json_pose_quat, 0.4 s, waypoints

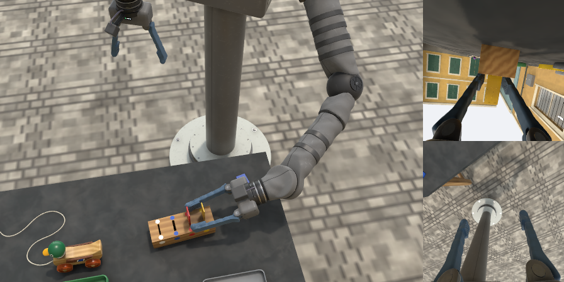R 400 -115 1060, 0 0 -100, 17 -99 0, 124. L 718 174 868, 58 -77 -25, 80 60 1, 44. Camera 1112 370 1844, -53 -20 -82, -36 93 0
{"right": {"position": [0.400, -0.115, 1.060], "rotation": [0.000, -0.996, -0.086, 0.000], "gripper": 0.124}, "left": {"position": [0.718, 0.174, 0.868], "rotation": [0.551, 0.356, 0.705, -0.270], "gripper": 0.044}}

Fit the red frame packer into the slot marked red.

{"left": {"position": [0.713, 0.179, 0.882], "gripper": 0.058}}
